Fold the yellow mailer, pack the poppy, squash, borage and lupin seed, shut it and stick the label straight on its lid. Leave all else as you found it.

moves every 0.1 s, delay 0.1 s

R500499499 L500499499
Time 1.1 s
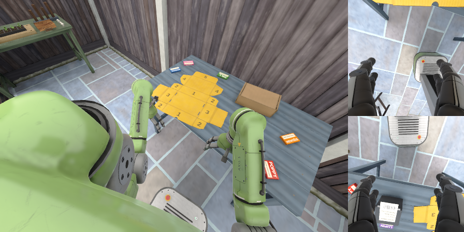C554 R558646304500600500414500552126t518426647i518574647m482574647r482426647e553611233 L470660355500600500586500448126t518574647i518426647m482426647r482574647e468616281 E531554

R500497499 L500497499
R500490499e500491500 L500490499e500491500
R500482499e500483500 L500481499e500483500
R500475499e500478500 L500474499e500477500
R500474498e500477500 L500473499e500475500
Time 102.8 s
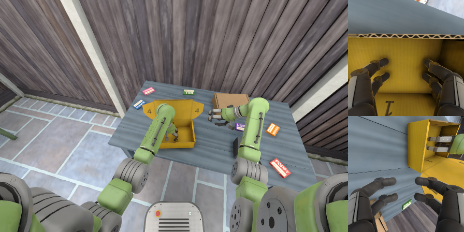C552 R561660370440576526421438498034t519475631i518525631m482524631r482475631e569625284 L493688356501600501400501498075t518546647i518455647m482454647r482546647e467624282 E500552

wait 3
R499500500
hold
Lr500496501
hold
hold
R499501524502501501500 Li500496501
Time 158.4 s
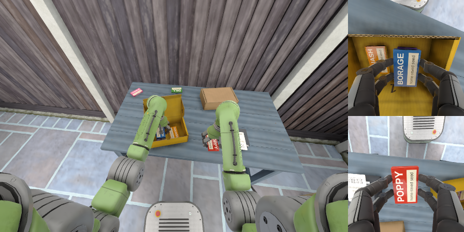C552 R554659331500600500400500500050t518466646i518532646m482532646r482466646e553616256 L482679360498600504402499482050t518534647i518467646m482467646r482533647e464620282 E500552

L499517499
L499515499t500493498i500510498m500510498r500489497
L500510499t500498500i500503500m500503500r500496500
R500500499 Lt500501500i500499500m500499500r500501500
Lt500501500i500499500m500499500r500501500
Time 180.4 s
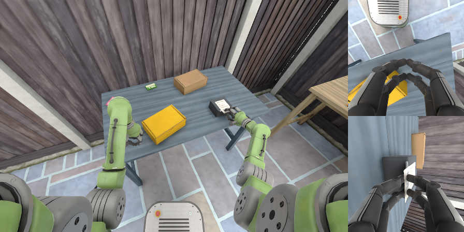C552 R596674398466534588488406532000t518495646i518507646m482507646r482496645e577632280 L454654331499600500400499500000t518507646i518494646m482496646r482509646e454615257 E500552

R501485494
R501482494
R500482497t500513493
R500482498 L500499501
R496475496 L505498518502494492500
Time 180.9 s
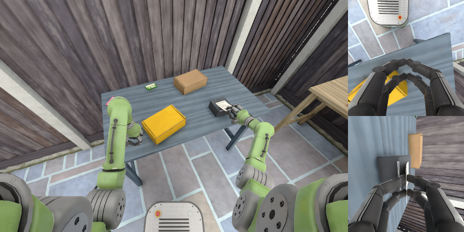C552 R596666396466534588488406532000t518496645i518507646m482507646r482496645e575632278 L454654331499600500400499500000t518507646i518494646m482496646r482509646e454615258 E500552

R491465492500499500500 L511496539504486482500
R480465489501498500500 L514493553505481476500
R470473487501497500500 L515492556506480475500
R458484486501496501500 L514493551506482476500
R450491485501495501500 L513494544506484479500
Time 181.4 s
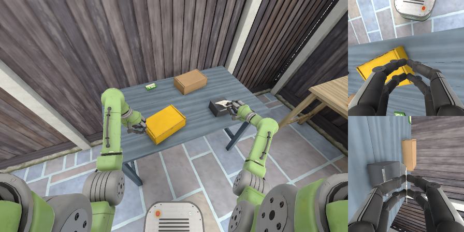C552 R588652391464534587487406531000t518496645i518507646m482507646r482496645e568633270 L461652353530595510408532476000t518507646i518494646m482496646r482509646e450613274 E500552

R445496484501495501500 L509495532505488484500
R445496484501495500500 L507496521504491490500
R445496485501494500500 L503498511502495494500
R445497485501494501500 L502499504
R446497485501494501500
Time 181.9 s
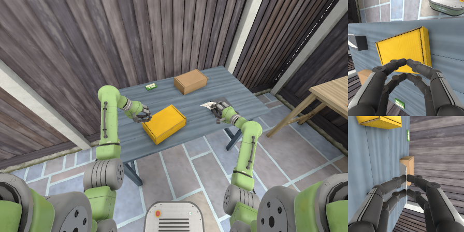C552 R560649384457533584484406529000t518496645i518507646m482507646r482496645e558636258 L466650366547586521422551464000t518507646i518494646m482496646r482509646e449613279 E500552

R446497485501495501500
R446497485501495500500
R445497484500495500500
R445497484500495501500
R446497485501495501500
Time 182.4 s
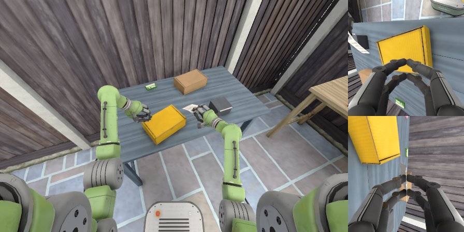C552 R531648376450533580483405528000t518496645i518507646m482507646r482496645e554636249 L466650366547586521422552464000t518507646i518494646m482496646r482509646e449613279 E500552

R446496485501494501500
R446496485501494501500
R451497486501495501500
R457498487501496500500
R468498490500497500500 Lt500497499m500503499
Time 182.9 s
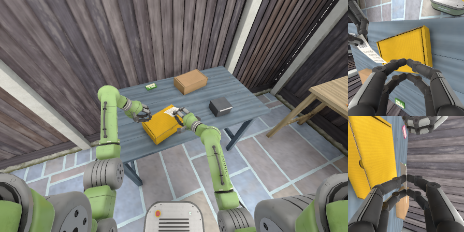C552 R504647369443531576482405525000t518496645i518507646m482507646r482496645e553636246 L466650366547586521422552464000t518507646i518494646m482496646r482509646e449613279 E500552

R479498493
R490499496500498501500
R496499498 Lm500503498
hold
hold
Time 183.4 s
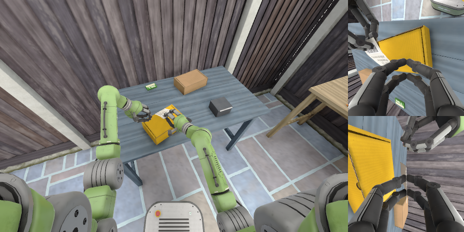C552 R496647367440531574481405524000t518496645i518507646m482507646r482496645e553636246 L466650366547586521422552464000t518507646i518494646m482495646r482508646e449613279 E500552

Lr500497499
hold
R501499499
R502499498 L501499498
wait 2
R501500499 Lt500498499
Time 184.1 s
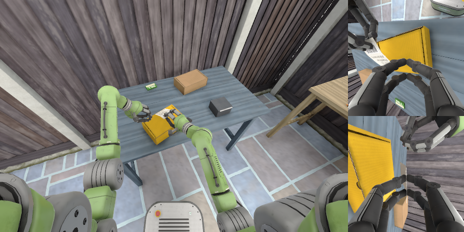C552 R496646367440531574481405524000t518496645i518507646m482507646r482496645e553636246 L466650366547586521422552464000t518507646i518494646m482495645r482508646e449613279 E500552

hold
R499504502t500518489i500471481m500470480r500525484 L502501501
R494515508t500520488i500469479m500468478r500527482 L507505506
R491524512i500468479r500528482 L510508510
R492523511 L512510512
R495517507498501498500 L512510512
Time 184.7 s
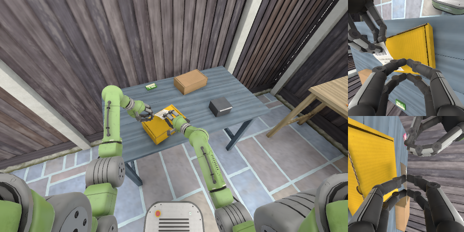C552 R494654371440531574481405524000t518496645i518506646m482506646r482496645e552638250 L469653370547586521422552464000t518507646i518494646m482495645r482508646e450614282 E500552

R498513501494500494500 L512510511
R500510498490500491500 L511508510
R502509497488500490500 L511508508
R502510497487500490500 L509506507r500496499
R501510499486500490500 L506505505
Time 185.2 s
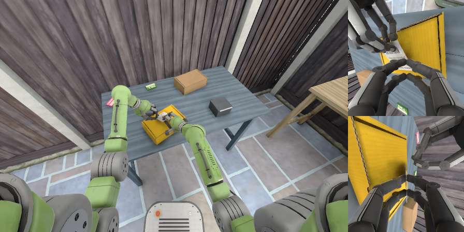C552 R494661371446550567468414539000t518496645i518506646m482506646r482496645e550635255 L475658376547586521422551464000t518507646i518494646m482495646r482508646e451615286 E500552

R501509499485500489500 L507505506m500504499
R500508499485500488500e491484522 L514510511e502501504
R500506499488500490500 L520513515e507503513
R501503499493500494500 L523515517
R501502499 L519517514i500503498
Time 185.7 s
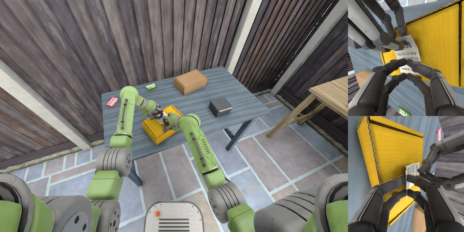C552 R494666370457572554455430556000t518496645i518506646m482506646r482496645e547629263 L483663382547586521422552464000t518507646i518494646m482495646r482508646e454615292 E500552

L509517506
L500518498
R500499498 L495519494i500503499
Rt500512494i500480489m500479489r500518491 L495519494t500492496i500514493m500513493r500488494
R500498499t500502499i500496499m500496499r500503499 L496517495t500486492i500528484m500527483r500478487
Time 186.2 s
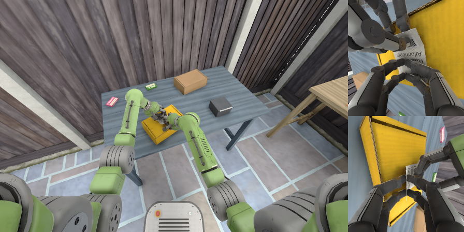C552 R494666371457572554455431556000t518496645i518506646m482506646r482496645e546629265 L484670384548585522422553465000t518500642i518490647m482492647r482502643e454617293 E500552

R500497499501500501500t500499500i500501500m500501500r500499500 Lt500483490i500537476m500537475r500474483
R500496500t500499500i500501500m500501500r500499500 Li500538476
Rt500501499i500499499m500499499r500501499 Lt500484492i500536479m500535478r500478487
R500496500t500501499i500500499m500500499 Lt500488495i500531484m500530483r500484491
R500496500501500501500t500499499i500504500m500503500r500499499 Lt500492497i500526488m500524488r500490495
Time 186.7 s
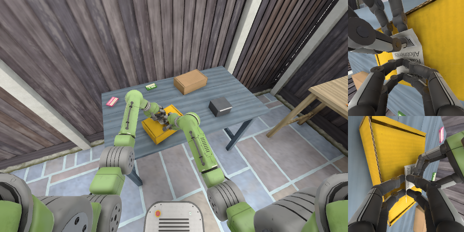C552 R494666371457572555455430556000t518493647i518507646m482507646r482493646e546630265 L483670384547585523422552465000t518499643i518490647m482491648r482500642e454617293 E500552

R500495500t500491499i500509500m500509500r500492499 Lt500497499i500520492m500518492r500496498
R500496499500502502500t500490499i500509501m500509501r500490499 Lt500500501i500515495m500513495r500500501
R501496499496507505500t500491499r500490499 Lt500499501i500516495m500514495
R503496499493511509500t501495499r500494499
R504496499492512510500
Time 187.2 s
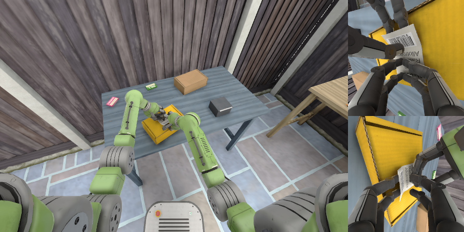C552 R494665371456571555465430562021t518479646i518516646m482516646r482480647e547629264 L483670384548585522422553465000t519498643i518489649m482490649r482500643e454617293 E500552

R504497498495509507500t501502499i500496499m500496499r500503498
R503497497501499499500t500511497i500487495m500487495r500513495
R501497496506490492500t500519494i500477490m500477490r500524490
R500496495509485488500t500522491i500474486m500475486r500527487
R500495496510484487500t500513494i500487494m500487494r500516493
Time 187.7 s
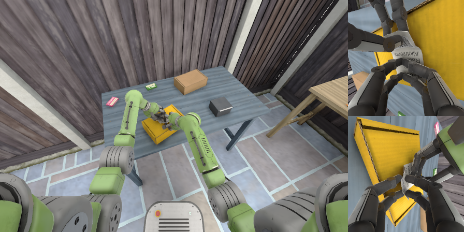C552 R495665371456571556460430558000t519488645i518501640m482503642r482491643e547630264 L483670384548585522423553465000t519498643i518488649m482490649r482500643e454617293 E500552

R500494496510484488500t500507497i500497500m500493498r500510497
R500493495508486491500t500502499i500500502m500499501r500506499
R501494495504493496500t500499501i500502502m500502502r500504500
R501494496501500502500t500498500i500503501m500505502r500503499
R502494496500503504500t500497501i500504501m500506502r500502499
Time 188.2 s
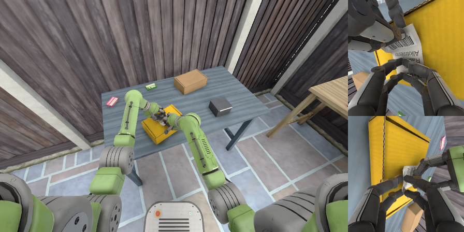C552 R494664369456570556444430544000t519487646i518504643m482505644r482487647e547630262 L483670384548585522422553465000t519498644i518489649m482490649r482500643e454617293 E500552

R502495497499503505500t500498500i500506502m500505502r500502498
R503494497499503504500t500498500i500505502r500502498
R503495497499504504500i500504502m500503501r500502499
R503494497499504505500i500503501r500502498
R504495497499503504500r500502499
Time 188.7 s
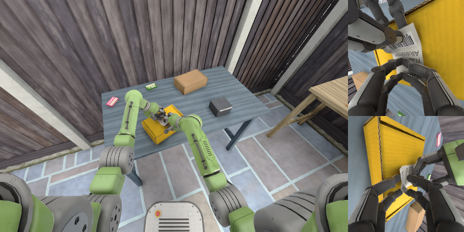C552 R495663369454568558452426548012t519482647i518510646m482510646r482484648e548631260 L483670384548585522423553465000t519498643i518488649m482490649r482500643e454617293 E500552

Ri500502500m500502500
R503496497500501501500r500502498
hold
Rr500502498
hold
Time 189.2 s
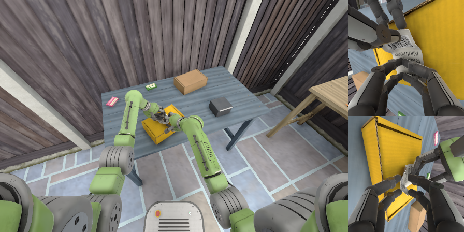C552 R495663369453567558455426549012t519483646i518512646m482512646r482482648e548631260 L483670384548585522422553465000t519498644i518489649m482490649r482500643e454617293 E500552

hold
R501498499
R501499499t500499500i500505501m500505501r500499500
R501499500
hold
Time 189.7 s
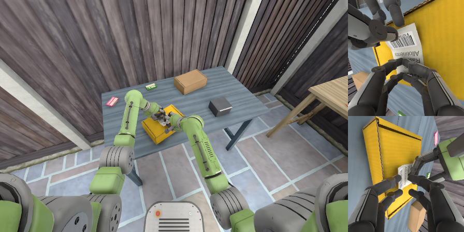C552 R496662369454567558455426549016t519483646i518515646m482515646r482484646e548631260 L483670384547585523422552465000t519498644i518489649m482490649r482500643e454617294 E500552

R500499500
hold
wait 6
R500502502
hold
hold
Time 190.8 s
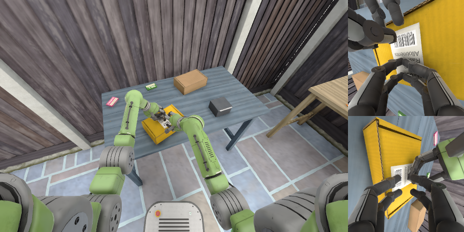C552 R496662369454567558455426549018t519483646i518516647m482517647r482483647e548631260 L483670384547585523422552465000t519498644i518489649m482490649r482500643e454617294 E500552

hold
R507504492504502506500
R514507484509503513500 L501511497
R520512476514502516500 L504501498
R520514476517501516500t500501500i500499500m500499500r500501500 L506491499
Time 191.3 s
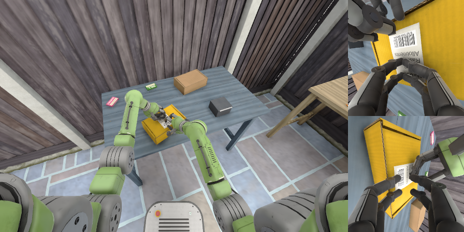C552 R499663365448556564465417544018t519483646i518517647m482517647r482483647e553634248 L483670384547585522422552465000t519499644i518489649m482490649r482500643e454617294 E500552

R514521483515501512500t500503499i500495498m500494498r500505498 L503490503t500499500i500515494m500513494r500499500
R506524493511501508500t500502500i500498500m500498500r500502500 L497493506
R498520502506501504500t500503499i500495498m500495498r500505498 L494505503t500496498m500512494
R494514507t500508498i500488496m500489496r500512496 L496512499i500514494r500494498
R495507505t500501500i500499500m500499500r500501500 L503510491t500495497i500515493m500513494r500493497
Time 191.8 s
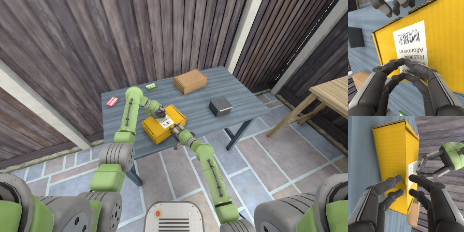C552 R503672360442535574479406527011t519486646i518513645m482513646r482487645e554640239 L483669385547586521422552464000t518502646i518491649m482493648r482504645e454616295 E500552

Rt500504499i500494498m500494498r500506498 L510507484t500493496i500519491m500517492r500491496
R500502500500500500500t500496502i500507503m500506503r500493503 L514506480t500491496i500522489m500520490r500489495
Rm500506502r500494502 L515505480t500490495i500524487m500522488r500487494
Ri500508503m500508503 L515505481t500489495i500525487m500523488r500486493
Rr500496501 L515505481t500489494i500526486m500524487r500485492
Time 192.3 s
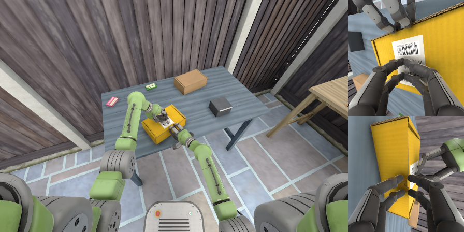C552 R502674361442534574479406527012t519486646i518514647m482514646r482487646e554640241 L488670379547586522422552465000t518501645i518491649m482493648r482503644e456620287 E500552

Ri500501500m500501500r500497501 L514504480t500488494i500527485m500525486r500484492
Ri500498500m500498500 L513504480t500488493i500528484m500526485r500483491
Ri500498499m500498499r500497502 L509504486t500486493i500529483m500528484r500482490
Lt500486492i500531482m500529483r500481489
Lt500485491i500532481m500530482r500480488
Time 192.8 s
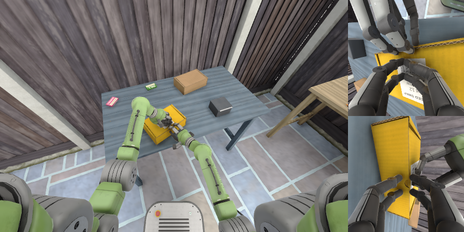C552 R502674361442534574479406527014t519485647i518515647m482515647r482485647e554640241 L494670372547586522422552465000t518501645i518491649m482493648r482502644e458622281 E500552

hold
R501499498t500497500i500502500m500502500r500496500 L500501498i500532480r500479488
R506495491t500492500i500508500m500508500r500490500 L498490495t501497497i500519489m500517490r500492495
R512489484t500487500i500513500m500513500r500486499 L494478492t500520502i500491497m500489498r500518502
R514483481t500484500i500517500m500517500r500484499 L489471488t500532502i500470498m500469499r500535503
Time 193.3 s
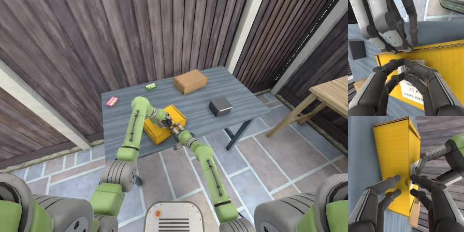C552 R504672357442535574479406527027t519478647i518521647m482521647r482477647e555639236 L493666369547586521422551464000t518505645i518493647m482493646r482505644e457620279 E500552

R512479483t500482500i500519500m500519500r500483500 L485474483t500535502i500467500m500467500r500535503
R509475487t500487500 L480478480m500474501
R507474490i500509500m500509500 L477480479
R506472493 L476482478
R505472493 L476483477
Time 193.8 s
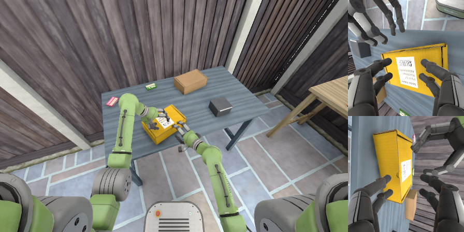C552 R509659352442535574479406527063t519460647i518539647m482539647r482460647e555636229 L483655360547586522422552464063t518540647i518460647m482460647r482539647e454618272 E500552

R504473493 L479484479
R504477494 L482486482
R503483496 L487490486
R502490497 L492494491
R501495499 L496497496
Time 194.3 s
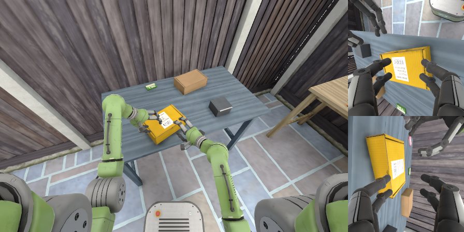C552 R511649350442535574479406527064t519460647i518540647m482540647r482460647e555634227 L474649353547586522422552464063t518540647i518460647m482460647r482540647e452617265 E500552

hold
L500499499
hold
hold
hold
R500499497
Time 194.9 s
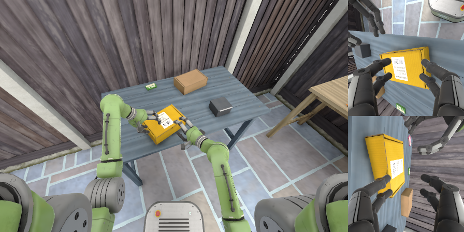C552 R511649350442534574479406527064t519460647i518540647m482540647r482460647e555633227 L474649352547586521422552464063t518540647i518460647m482460647r482540647e452616265 E500552

hold
hold
R500499498
hold
hold
hold
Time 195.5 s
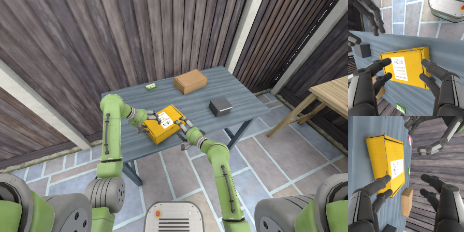C552 R511649349442534574479406527064t519460647i518540647m482540647r482460647e555633226 L474649352547586521422552464063t518540647i518460647m482460647r482540647e452616265 E500552

hold
hold
hold
hold
hold
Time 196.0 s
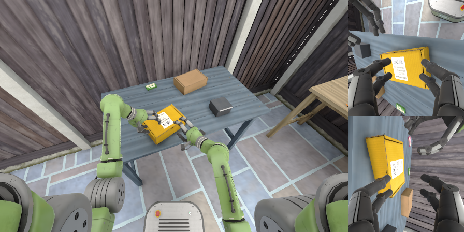C552 R511649349442534574479406527064t519460647i518540647m482540647r482460647e555633226 L474649352547586521422552464063t518540647i518460647m482460647r482540647e452616265 E500552

hold
hold
hold
hold
hold
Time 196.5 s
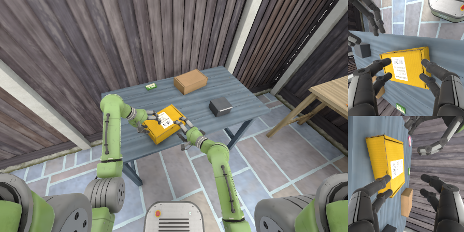C552 R511649349442534574479406527064t519460647i518540647m482540647r482460647e555633226 L474649352547586521422552464063t518540647i518460647m482460647r482540647e452616265 E500552

done
